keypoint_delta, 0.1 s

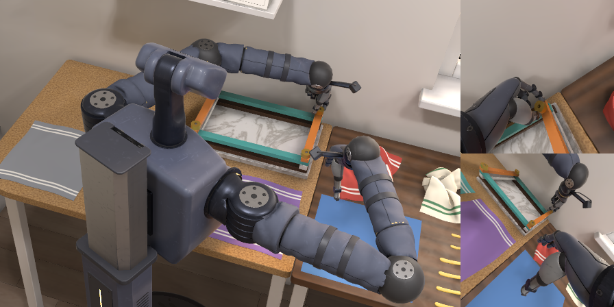R 360 1213 1206, 0 100 0, -4 0 100, 96, tips 15 -12 123, 21 106 124, 4 106 125, -13 107 122, -28 104 102. L 369 1273 1557, 0 100 0, -28 0 -96, 3, tips 2 -34 124, 27 -61 126, 7 -45 70, -10 -41 62, -22 -41 56. Base. Camera 2144, 5 69 72, 100 -8 0

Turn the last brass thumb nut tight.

R500500500 L500501500498499496500499505t495502500i504500499m500500500r500500499l500500500
